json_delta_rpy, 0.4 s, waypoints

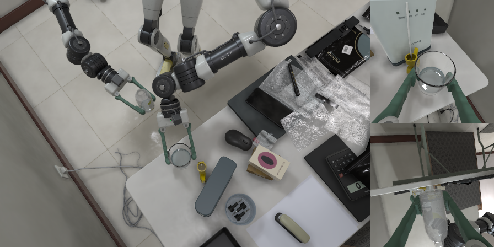R 574 89 24, 34 92 -21, -94 34 0, 49. L 738 274 56, 73 36 -58, 44 -90 0, 72. Camera 906 405 985, -29 -15 -94, -28 96 -7

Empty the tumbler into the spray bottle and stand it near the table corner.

{"right": {"position": {"x": -0.8, "y": 0.1, "z": 0.4}, "rotation": {"roll": -0.1, "pitch": -0.4, "yaw": 0.1}, "grip": 0.38}, "left": {"position": {"x": -40.7, "y": -23.1, "z": 50.2}, "rotation": {"roll": -2.1, "pitch": 0.5, "yaw": -8.0}, "grip": 0.57}}
